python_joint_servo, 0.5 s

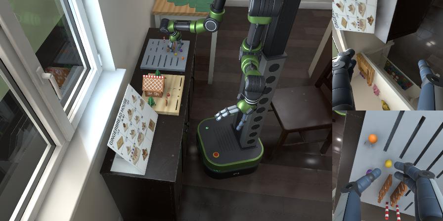R joints 33 4 76 -29 -108 -47, 340 -453 869, 0 0 -100, 98 20 0, 26, tips 0 -22 145, 12 22 147, -12 21 147. L joints 71 -24 137 0 -105 -71, 250 448 1091, 68 10 -73, -74 9 -67, 126, tips 0 75 145, 12 -74 147, -12 -74 147. Torso joints 819. Base. Camera 631 1220 2161, -7 -65 -76, -98 17 -5
right.servo_j([0.585, 0.069, 1.328, -0.499, -1.892, -0.826])
right.gripper.move(0.026)
right.move_thumb(0.000, -0.022, 0.145)
right.move_index(0.012, 0.022, 0.147)
right.move_middle(-0.012, 0.021, 0.147)
left.servo_j([1.236, -0.419, 2.390, 0.000, -1.835, -1.236])
left.gripper.move(0.126)
left.move_thumb(0.000, 0.075, 0.145)
left.move_index(0.012, -0.074, 0.147)
left.move_middle(-0.012, -0.074, 0.147)
torso.move(0.819)
base.move(0.000, 0.000, 0.000)

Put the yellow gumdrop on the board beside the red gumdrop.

right.servo_j([0.583, 0.100, 1.194, -0.483, -1.801, -0.774])
right.move_index(0.012, 0.021, 0.147)
